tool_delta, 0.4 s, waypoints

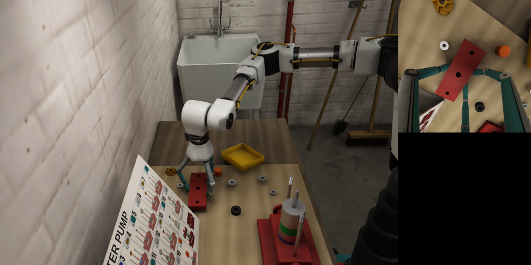R -26 749 779, 1 100 0, 100 -1 -3, 55, tips 0 -49 199, 20 16 198, -22 16 198. Camera 788, -3 56 83, 100 5 0

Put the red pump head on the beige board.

R500500512502500498484t500534494i502477496m498478496
